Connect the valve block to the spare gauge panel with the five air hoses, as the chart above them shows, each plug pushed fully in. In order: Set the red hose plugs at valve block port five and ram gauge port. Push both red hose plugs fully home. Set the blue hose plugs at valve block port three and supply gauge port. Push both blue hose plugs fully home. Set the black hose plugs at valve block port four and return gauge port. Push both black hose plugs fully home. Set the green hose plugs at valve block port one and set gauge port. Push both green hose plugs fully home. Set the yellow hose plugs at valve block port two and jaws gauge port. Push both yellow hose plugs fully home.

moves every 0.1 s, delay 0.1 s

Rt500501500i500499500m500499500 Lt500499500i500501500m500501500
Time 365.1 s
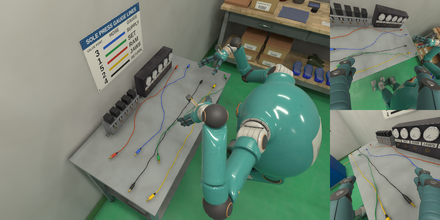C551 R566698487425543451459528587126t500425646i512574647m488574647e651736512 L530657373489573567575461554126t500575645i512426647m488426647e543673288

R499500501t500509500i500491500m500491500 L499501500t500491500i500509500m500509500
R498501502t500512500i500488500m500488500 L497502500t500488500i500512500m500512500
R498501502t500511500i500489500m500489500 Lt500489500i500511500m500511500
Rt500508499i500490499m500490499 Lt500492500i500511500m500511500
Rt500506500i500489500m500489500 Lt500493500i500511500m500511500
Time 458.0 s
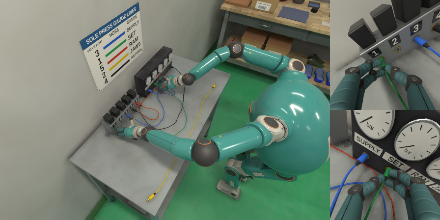C551 R491725479426555538511454588001t500493645i512515646m488507645e597659481 L442726391430555545571546554001t500506645i512486646m488492646e536660324

R505501497t500499499m500497499 L505499498t500488495m500506499
Rt500495501m500491495 Lt500491496m500513495
Rt500490503m500489494 L501500499m500515493
Rt500490503m500491495 Lt500496498
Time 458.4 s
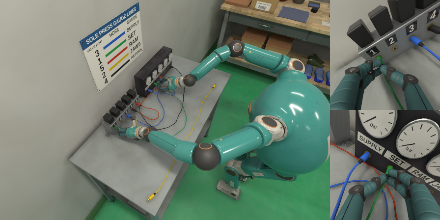C551 R493725478425554539512454588001t500494644i512515646m488509647e597658481 L443726391430555545571546554000t500498641i512486646m488488648e536660323

Rt500494502m500493496 Lm501513494
Rt500502500m500494496 Lm501512495
Rt500497499i500501500m500512502 Lt500514503i500502500m500498499
Rt500491499i500506500m500521503 L501500500t500530504i500494500m500489499
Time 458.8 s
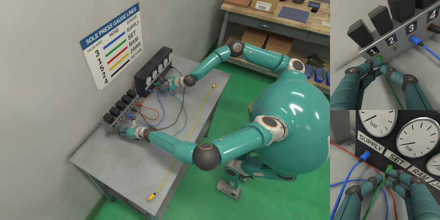C551 R493726478425554538511454588004t500488646i512515646m488504643e597658481 L443726391429554545570546554000t500498642i512486646m488489647e536660322

R499500499t500490500m500523504 L500500500t500533504m500486499
Rm500512501 Lt500522501i500493500m500489500
Rm500501500 Lt500503500m500496500
Lt500494499
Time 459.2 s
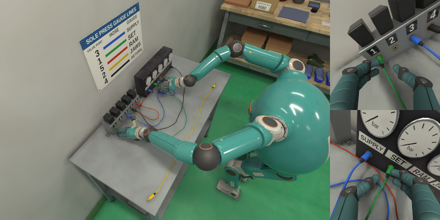C551 R493726478425554538511454588027t500478646i512520646m488525647e597658481 L443726391430555545570546554034t500529646i512480646m488478646e536660323

Rm500497500 Lt500493500m500501500
Rm500498500
hold
hold
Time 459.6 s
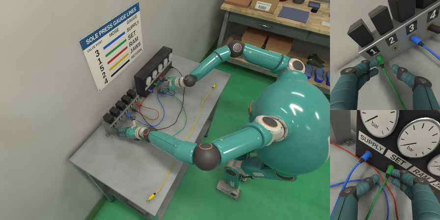C551 R493726478425554538511454588026t500478646i512520646m488521646e597658481 L443726391430555545570546554027t500522645i512479646m488478646e536660323

R501498500 L501499500
R505493497500504500500 L505494498500497500500
R511488494500509501500 L511488493501493500500
R521482491500515502500 L519483485502488500500
R531480491499520502500 L525481476502484500500
